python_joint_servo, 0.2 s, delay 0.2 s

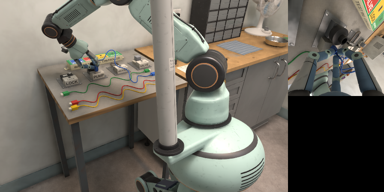R joints -34 39 75 -37 84 138, 478 180 874, 0 -61 -79, 0 -79 61, 10, tips 0 -13 147, 11 6 147, -12 7 147. Torso joints 161. Base. Camera -489 557 1317, 70 -49 -52, -56 -83 3
arm.servo_j([-0.595, 0.680, 1.302, -0.638, 1.464, 2.405])
arm.gripper.move(0.010)
arm.move_thumb(0.000, -0.013, 0.147)
arm.move_index(0.011, 0.006, 0.147)
arm.move_middle(-0.012, 0.007, 0.147)
torso.move(0.161)
base.move(0.000, 0.000, 0.000)

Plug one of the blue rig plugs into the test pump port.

arm.servo_j([-0.593, 0.692, 1.302, -0.640, 1.453, 2.411])
arm.gripper.move(0.000)
arm.move_thumb(0.000, -0.007, 0.144)
arm.move_index(0.003, 0.002, 0.143)
arm.move_middle(-0.005, 0.003, 0.143)
